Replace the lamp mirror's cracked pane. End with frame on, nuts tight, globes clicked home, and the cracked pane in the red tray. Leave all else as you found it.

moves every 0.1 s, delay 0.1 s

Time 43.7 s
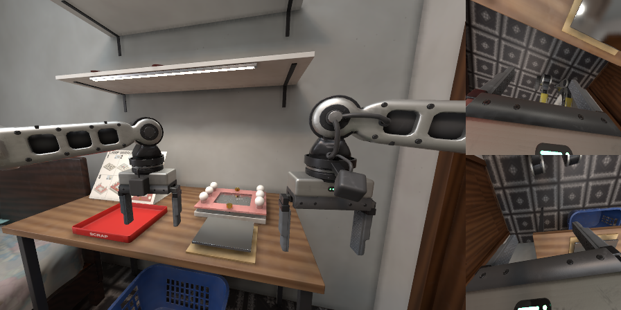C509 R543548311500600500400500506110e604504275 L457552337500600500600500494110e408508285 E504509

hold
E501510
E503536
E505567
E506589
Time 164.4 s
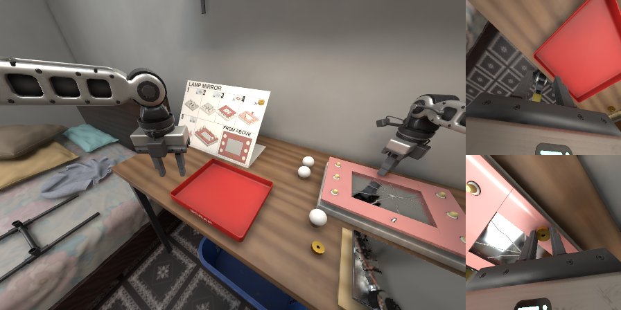C536 R631585349500600500584500554025e614525279 L465569330500600500600500504042e405505290 E506536

R499500501500444501500
R499500501500444501500
R499500501500443500500
R499500500500443500500
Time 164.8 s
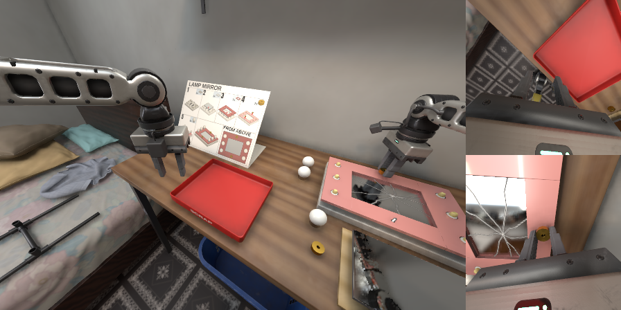C536 R631585349500600500517500599025e614525280 L465569330500600500600500504042e405505290 E506536

R499500500500444501500
R499500500500444501500
R499500500500444500500
R499500500500447500500
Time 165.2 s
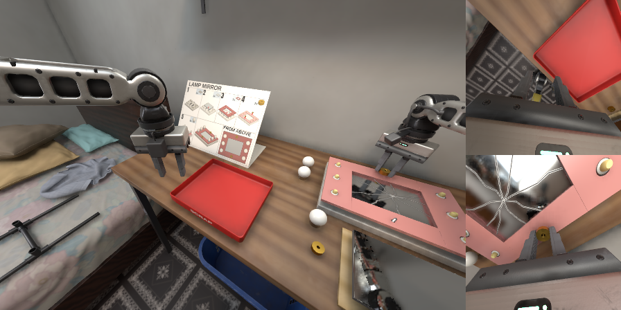C536 R631585349500600500439500579025e615526279 L465570330500600500600500504042e405505290 E506536

R499500500500466501500
hold
hold
hold
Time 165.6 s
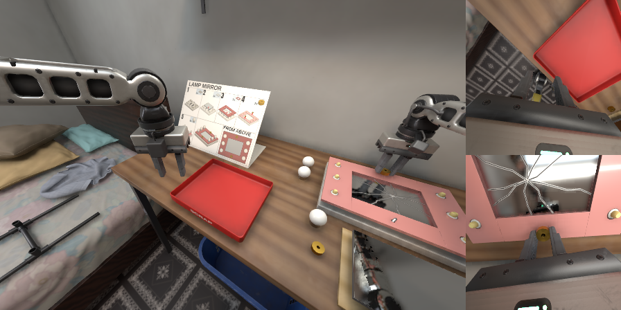C536 R631585350500600500408500539025e615526279 L465570330500600500600500504042e405505290 E506536

R499500500500500500513
hold
hold
R501500499
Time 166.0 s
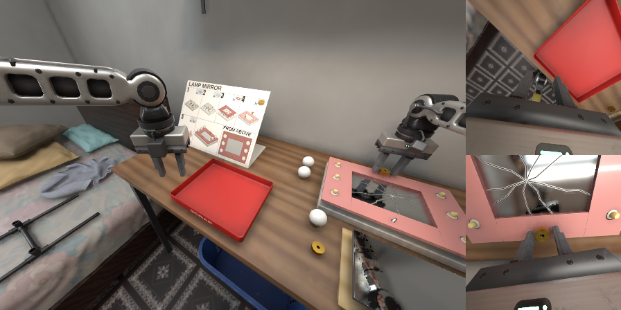C536 R630585350500600500408500539038e615526279 L465570330500600500600500504042e405505290 E506536

R501500499500513500500
R500500500500535500500
R500500500500550500500
R500500500500555500500
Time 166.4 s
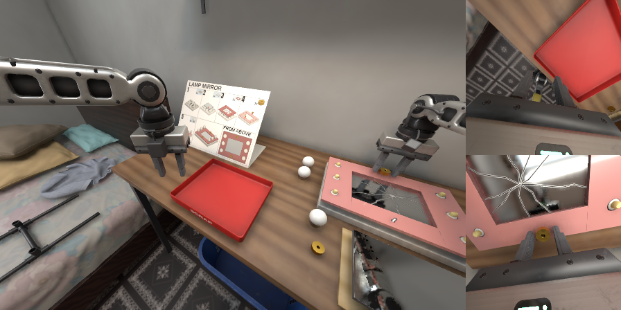C536 R631585349500600500420500559038e615526279 L465570330500600500600500504042e405505290 E506536

R500500500500556500500e499497501
R500500500500556500500
R500500500500556500500
R500500500500556500500
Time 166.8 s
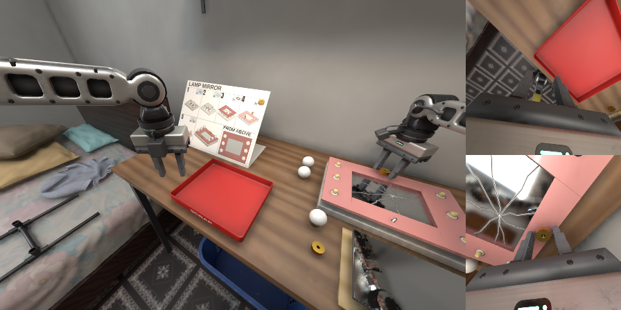C536 R631585349500600500488500599038e615525279 L465570330500600500600500504042e405505290 E506536

R500500500500556500500
R500499500500556500500
R500499500500557500500e499495500
R500500500500557500500
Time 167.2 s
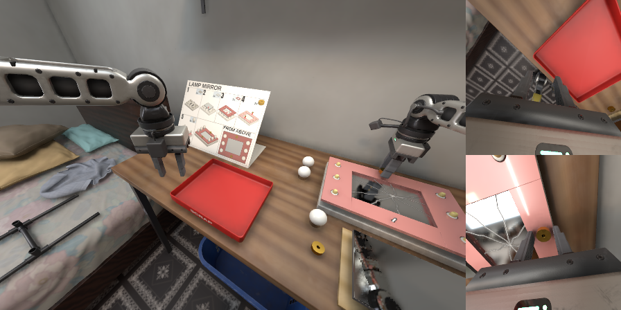C536 R631585349500600500566500576038e614525279 L465569330500600500600500504042e405505290 E506536

R500500501500556500500
R500501500500556500500
R500500500500556500500
R500500500500556500500
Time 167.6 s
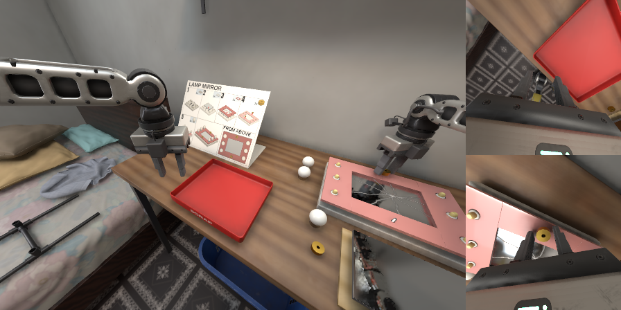C536 R631585349499600500600501502038e614524280 L465570330500600500600500504042e405505290 E506536

R500500500500556500500
R500500500500556499500
R500499500500556500500
R500500500500556500500e498495503
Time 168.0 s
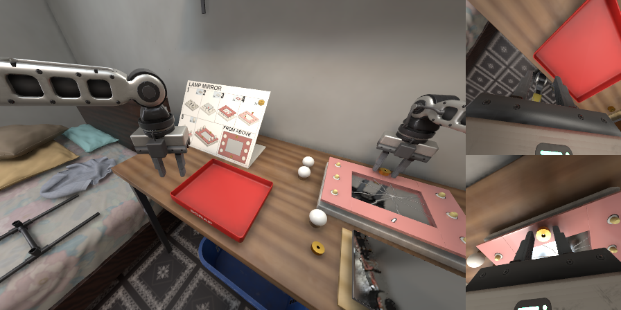C536 R631585349500600500569500428038e614524279 L465570330500600500600500504042e405505290 E506536

R500500500500557500500
R500500500500556500500
R500500500500556500500
R500500500499556500500
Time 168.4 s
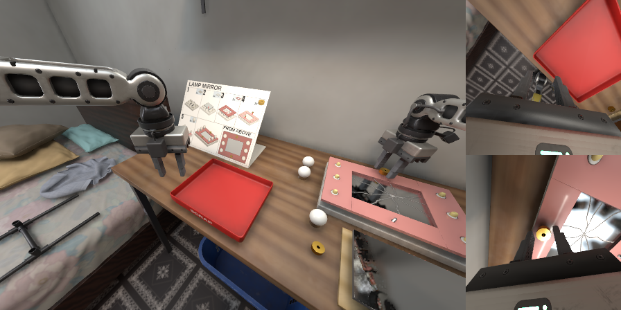C536 R631585349500600500493500400038e614522280 L465569330500600500600500504042e405505290 E506536

R500500500500556500500
R500500500500556500500
R500500500500557500500
R500500500500557500500
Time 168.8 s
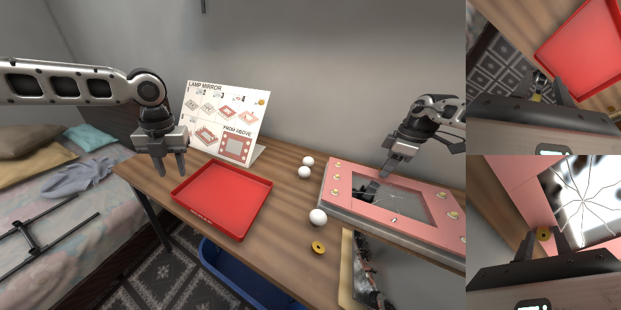C536 R631585350500600500422500438038e613522280 L465569330500600500600500504042e405505290 E506536

R500500500500544500500
R500500500500521501500
hold
R500500500500500500500
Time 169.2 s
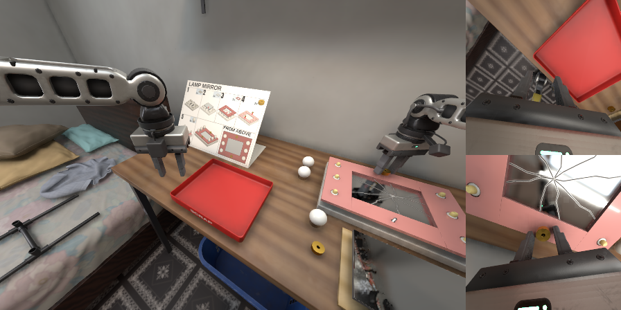C536 R631585350500600500400500494038e613521280 L465569330500600500600500504042e405505290 E506536

hold
hold
R500500500500500500478
hold
hold
